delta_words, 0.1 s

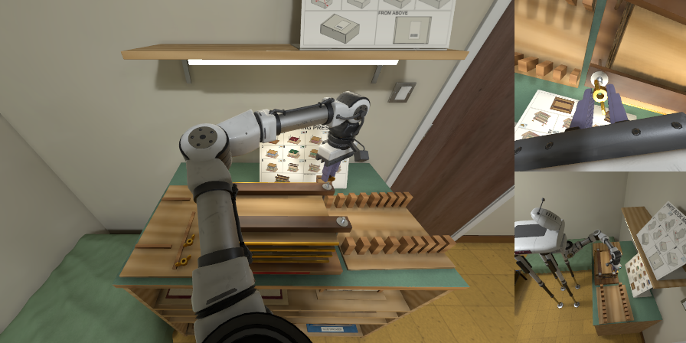R 232 381 447, 0 100 0, -86 0 -50, 20. Base. Head 0 39. Camera 613, 0 63 78, 100 0 0

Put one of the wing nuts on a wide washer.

R right 3 down 3 near 5 close 20
